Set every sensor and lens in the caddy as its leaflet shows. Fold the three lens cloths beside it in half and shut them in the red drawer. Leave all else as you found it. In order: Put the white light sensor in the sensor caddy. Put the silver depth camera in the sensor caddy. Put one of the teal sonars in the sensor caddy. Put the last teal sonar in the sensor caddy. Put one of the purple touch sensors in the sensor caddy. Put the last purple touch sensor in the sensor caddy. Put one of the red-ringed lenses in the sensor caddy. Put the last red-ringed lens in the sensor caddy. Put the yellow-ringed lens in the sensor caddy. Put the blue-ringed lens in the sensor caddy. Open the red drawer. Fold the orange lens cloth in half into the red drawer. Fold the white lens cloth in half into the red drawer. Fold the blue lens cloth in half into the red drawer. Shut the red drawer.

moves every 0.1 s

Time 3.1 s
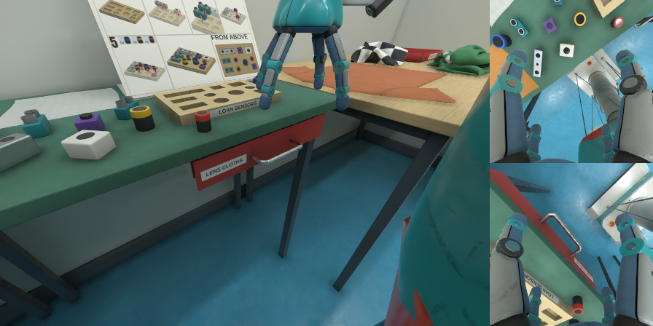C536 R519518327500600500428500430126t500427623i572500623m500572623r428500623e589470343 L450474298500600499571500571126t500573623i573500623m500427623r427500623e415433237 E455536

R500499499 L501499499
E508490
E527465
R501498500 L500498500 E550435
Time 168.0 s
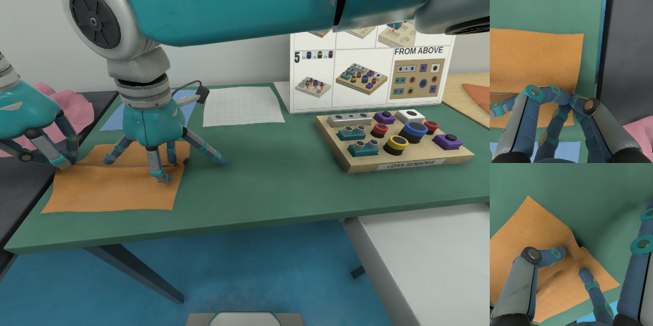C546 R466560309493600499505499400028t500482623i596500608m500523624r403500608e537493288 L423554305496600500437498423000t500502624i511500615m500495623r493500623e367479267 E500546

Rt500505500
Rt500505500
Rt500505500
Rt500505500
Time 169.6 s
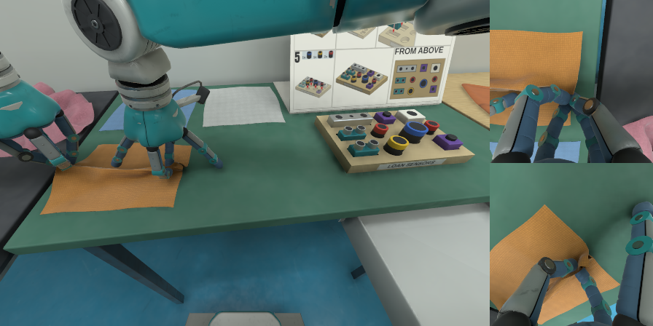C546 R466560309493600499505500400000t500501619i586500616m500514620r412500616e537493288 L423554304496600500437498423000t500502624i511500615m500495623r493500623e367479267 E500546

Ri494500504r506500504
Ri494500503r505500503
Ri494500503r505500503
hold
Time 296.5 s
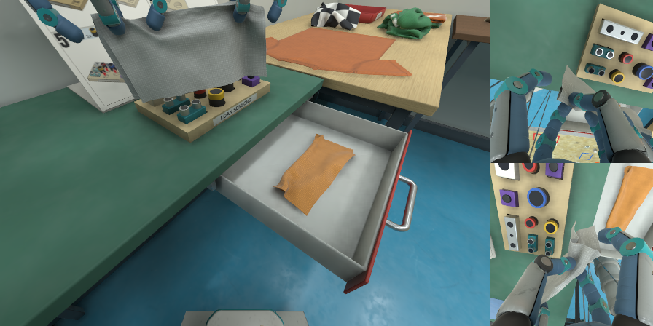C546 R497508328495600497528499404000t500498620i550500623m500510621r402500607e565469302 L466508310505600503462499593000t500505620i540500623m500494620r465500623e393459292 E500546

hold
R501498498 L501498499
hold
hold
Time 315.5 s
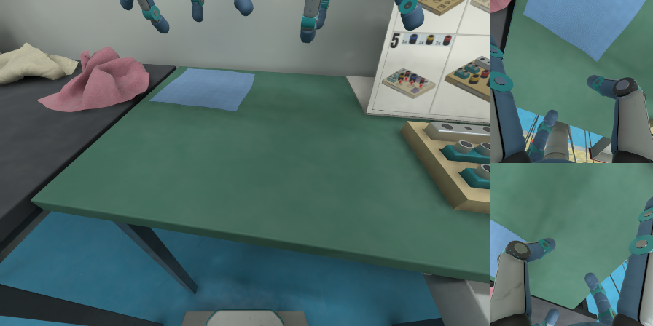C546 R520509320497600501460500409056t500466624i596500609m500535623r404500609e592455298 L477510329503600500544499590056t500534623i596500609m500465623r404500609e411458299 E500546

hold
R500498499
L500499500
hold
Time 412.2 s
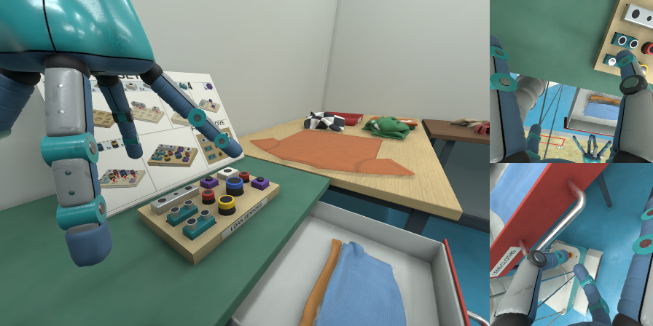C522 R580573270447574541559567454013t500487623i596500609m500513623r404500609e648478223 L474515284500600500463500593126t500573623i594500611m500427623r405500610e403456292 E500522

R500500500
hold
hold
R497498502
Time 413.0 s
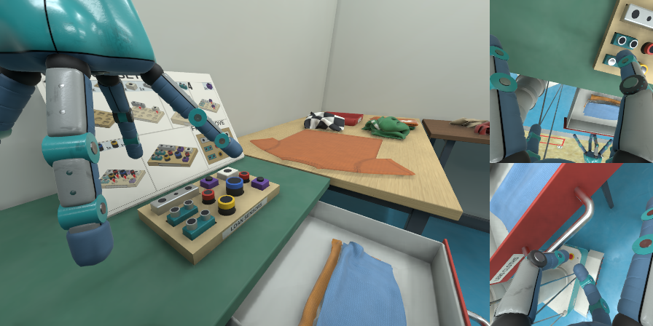C522 R577573272447574540559567455013t500487623i596500609m500513623r404500609e648479227 L474515284500600500462500593126t500573623i594500611m500427623r405500610e403456292 E500522

R494499504
R492499505
R491499506
R488498509
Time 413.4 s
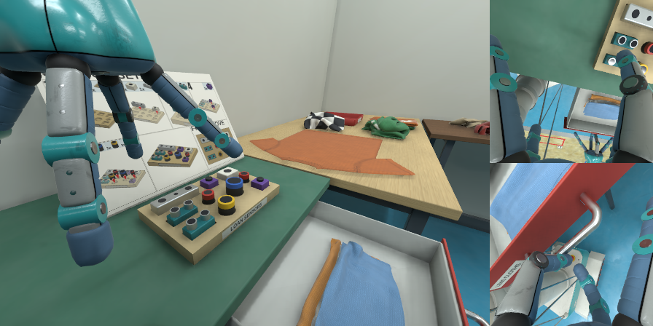C522 R574573275447575540559567455007t500492621i596500609m500513623r404500609e647481231 L474515284500600500462500593126t500573623i594500611m500427623r405500610e403456292 E500522

R485499511t500493503
R483499513t500491504
R481499514t500490504
R479498516t500489505
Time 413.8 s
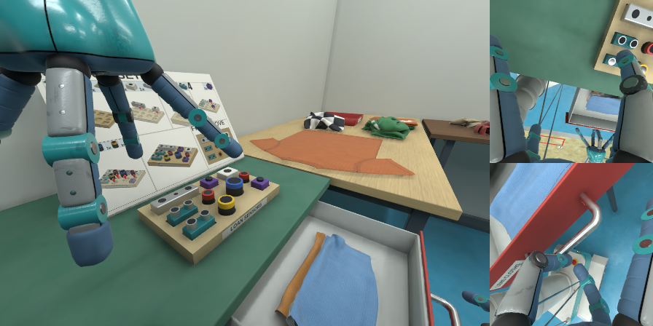C522 R567573280447575540559567454008t500492620i596500609m500513623r404500609e645484238 L474515284500600500462500593126t500573623i594500611m500427623r405500610e403456292 E500522

R478498517t500488505
R477498517t500488505e490509526
R477498517t500488505
R477498517t500488505
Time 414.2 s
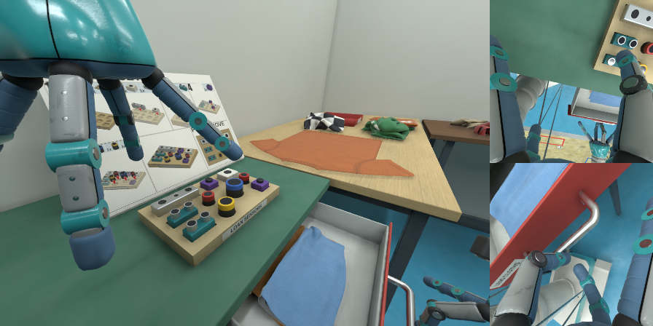C522 R559574286447575540559567454010t500490621i596500609m500513623r404500609e641489248 L474516284500600500462500593126t500573623i594500611m500427623r405500610e403456292 E500522

R478498517t500487505
R478498517
R477497517t500488504
R477497517t500489504
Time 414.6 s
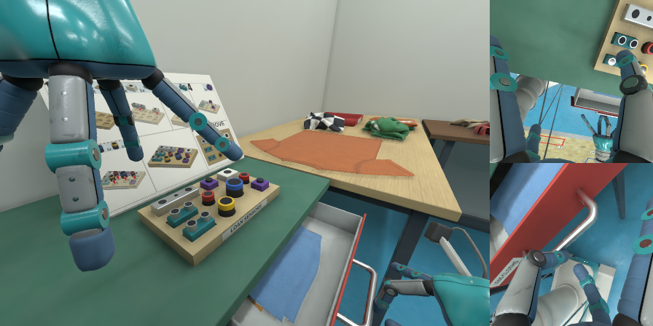C522 R549574294447575540559566454013t500487623i596500609m500513623r404500609e636492257 L474516284500600500462500593126t500573623i594500611m500427623r405500610e403456292 E500522

R478497516
R479497515
R480497515
R482497513
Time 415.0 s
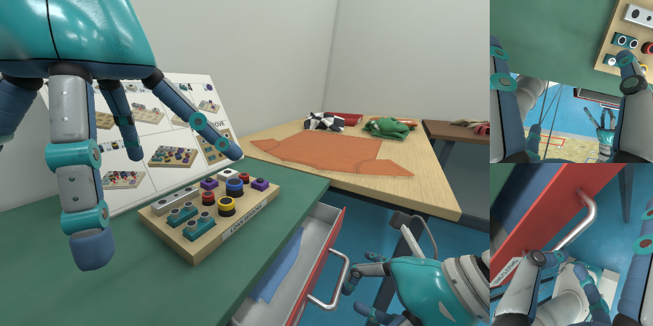C522 R542574299447575540559566454013t500486623i596500609m500513623r404500609e630495265 L474516284500600500462500593126t500573623i594500611m500427623r405500610e403456292 E500522

R484497512
R486497510
R487497509
R489497507t500491503
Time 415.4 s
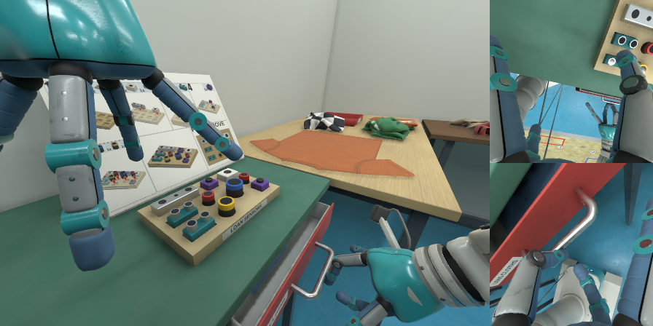C522 R537574303447575540559566454014t500486624i596500609m500513623r404500609e626496269 L474516284500600500462500593126t500573623i594500611m500427623r405500610e403456292 E500522

R491497506
R494497504
Rt500492503
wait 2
R496497502
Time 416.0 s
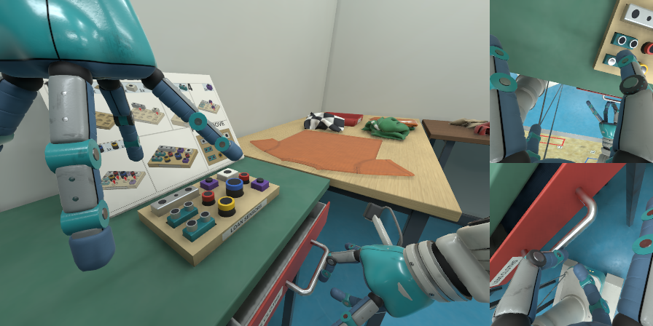C522 R536574304447575540559566454014t500486624i596500609m500513623r404500609e625496271 L474516284500600500462500593126t500573623i594500611m500427623r405500610e403456292 E500522

R494497504t500493503
R493497505
R493497505501500500500
R493497504
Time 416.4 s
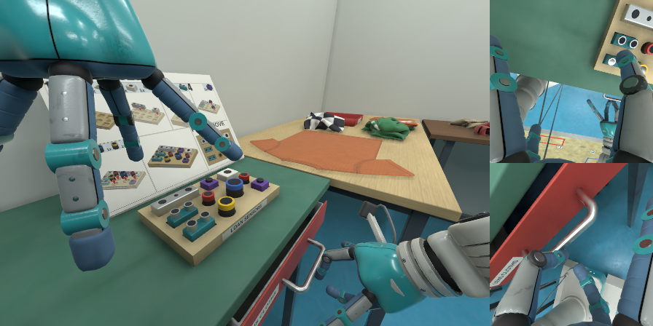C522 R534574305447575541559567454013t500486624i596500609m500513623r404500609e623497272 L474516284500600500462500593126t500573623i594500611m500427623r405500610e403456292 E500522

R493497505t500493502
R493498505
R494498504
R495498503
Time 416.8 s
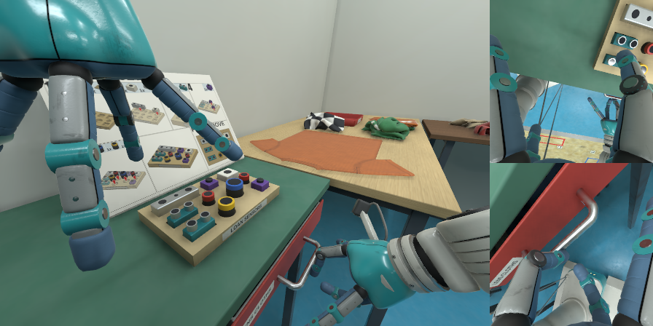C522 R532574307447575541559567455013t500487623i596500609m500513623r404500609e622497273 L474516284500600500462500593126t500573623i594500611m500427623r405500610e403456292 E500522

R495497503
R494497504
hold
R496498503
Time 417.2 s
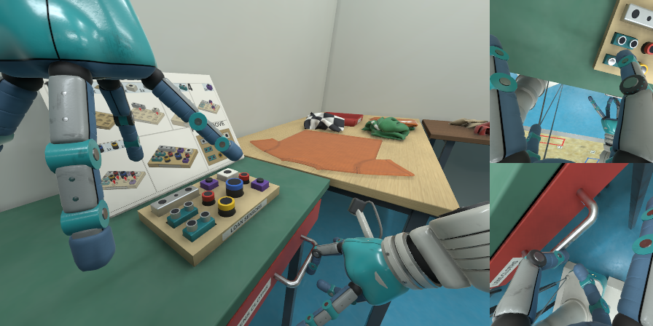C522 R531574308447575541559567455013t500487623i596500609m500513623r404500609e621497274 L474516284500600500462500593126t500573623i594500611m500427623r405500610e403456292 E500522

R496497502
hold
hold
hold
R496497502
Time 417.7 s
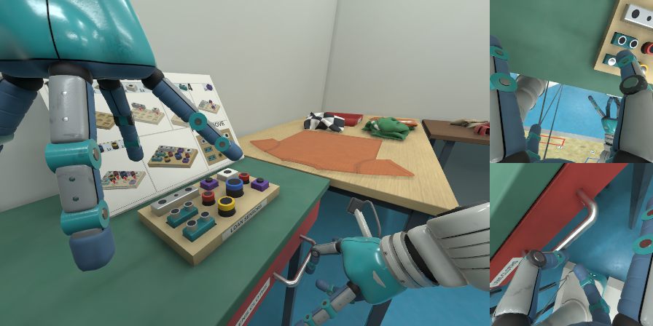C522 R531574308447575541559567454013t500487623i596500609m500513623r404500609e620497275 L474516284500600500462500593126t500573623i594500611m500427623r405500610e403456292 E500522

hold
R496498503
R495498503
Rt500491504
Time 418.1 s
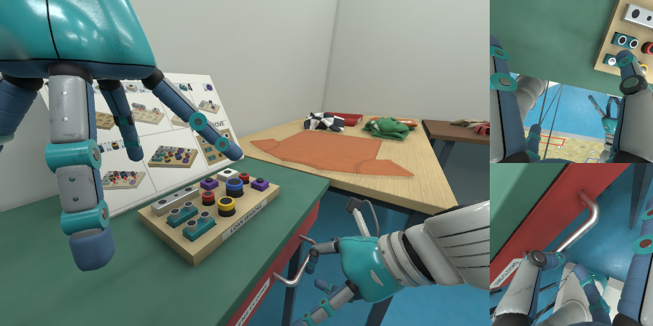C522 R530574308447575541559567455011t500489622i596500609m500513623r404500609e620497275 L474516284500600500462500593126t500573623i594500611m500427623r405500610e403456292 E500522

R495498503
hold
Rt500489505
Rt500488505
Rt500487505
R497499502t500482505m500505500
R500498498t500471504m500513501
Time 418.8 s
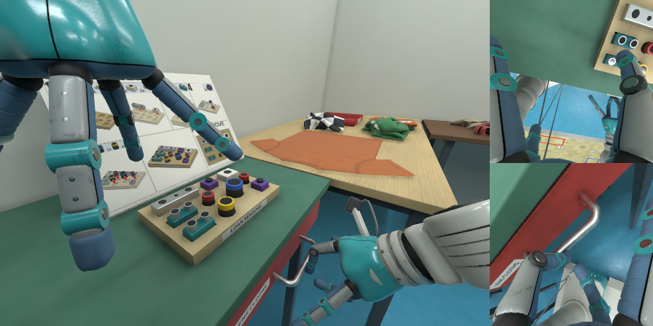C522 R530574308447574541559567455010t500490622i596500609m500513623r404500609e620497275 L474516284500600500462500593126t500573623i594500611m500427623r405500610e403456292 E500522

R505498495t500460501m500520500
R508495492t500454498m500525500
R511493490t500452495m500528500
R514494489t500463495m500529500
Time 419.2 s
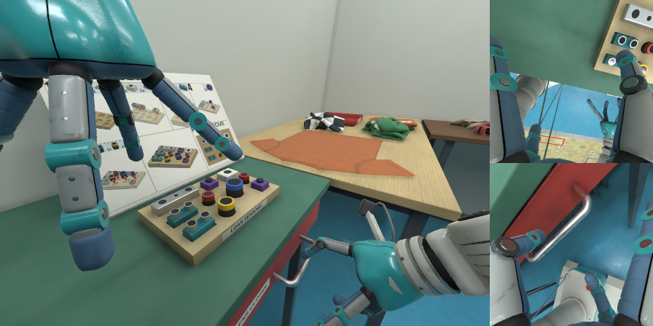C522 R534573305447574541559567455083t500443621i596500609m500539624r404500609e624496272 L474516284500600500462500593126t500573623i594500611m500427623r405500610e403456292 E500522

R518494487t500484500m500529499
R519492486t500493503m500524499
R518490487499500500500t500500504
R517487488499500499500
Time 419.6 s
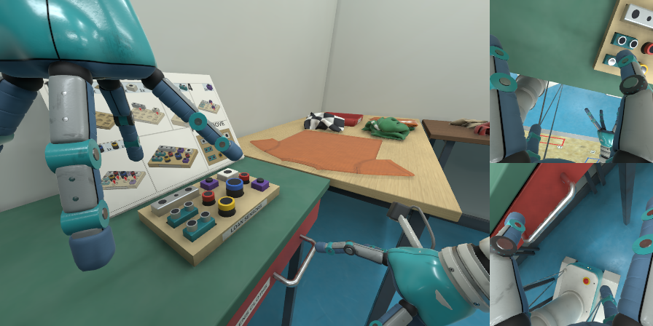C522 R541571300447574541559567455126t500426621i596500609m500569623r404500609e631492265 L474516284500600500462500593126t500573623i594500611m500427623r405500610e403456292 E500522

R516485489499500498500t500501501m500502500
R515484490498500498500
R514482491498500498500 L500498499
R513480491498500498500
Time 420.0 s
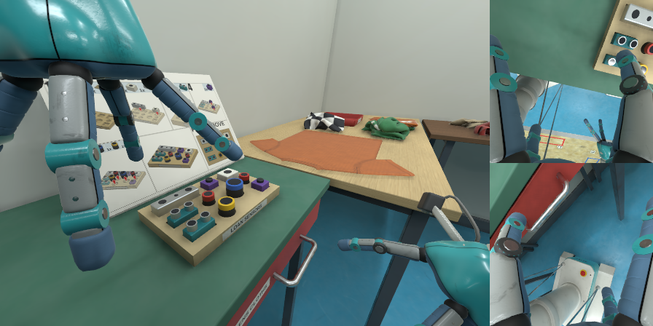C522 R549564295449577539561564453126t500427623i596500609m500573623r404500609e635483261 L474516284500600500462500593126t500573623i594500611m500427623r405500610e403456292 E500522

R511480492498500497500
R510481494498500497500
R509481495498500498500
R506485496499500498500
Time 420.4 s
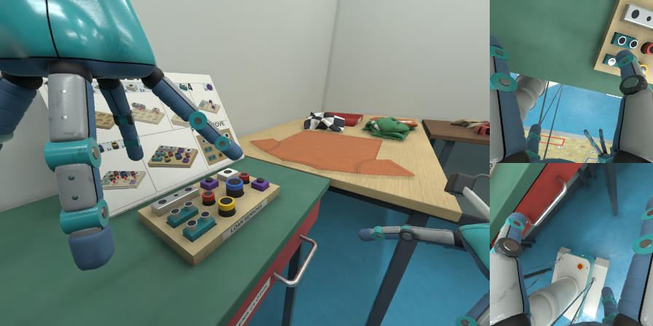C522 R554556292452580537563560451126t500427623i596500609m500573623r404500609e638472258 L474516284500600500462500593126t500573623i594500611m500427623r405500610e403456292 E500522

R503490497
R501495498
R501498499499500500500
hold
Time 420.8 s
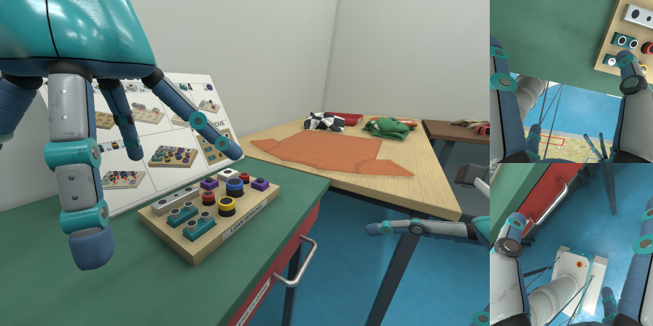C522 R555553292453581536564559451126t500427623i596500609m500573623r404500609e638470258 L474516284500600500462500593126t500573623i594500611m500427623r405500610e403456292 E500522

R500499500
hold
hold
hold
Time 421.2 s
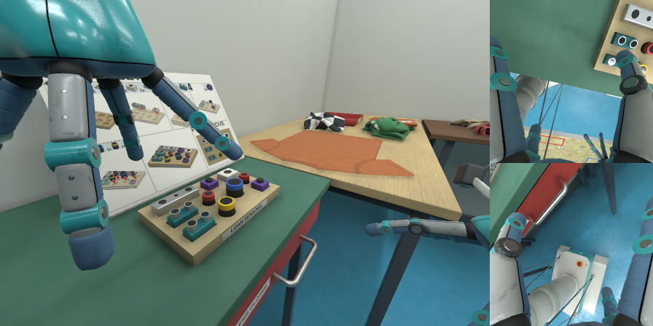C522 R555553292453581536564559450126t500427623i596500609m500573623r404500609e638470258 L474516284500600500462500593126t500573623i594500611m500427623r405500610e403456292 E500522

hold
hold
hold
hold
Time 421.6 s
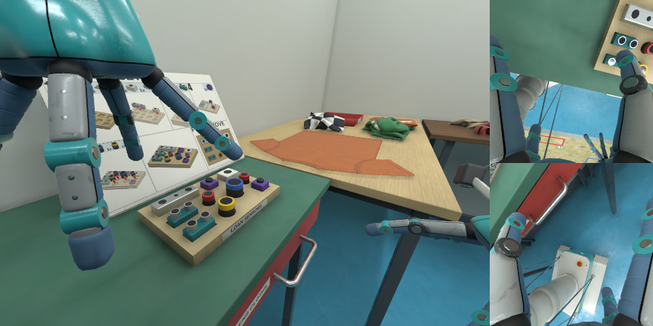C522 R555553292453581536564559450126t500427623i596500609m500573623r404500609e638470258 L474516284500600500462500593126t500573623i594500611m500427623r405500610e403456292 E500522

done
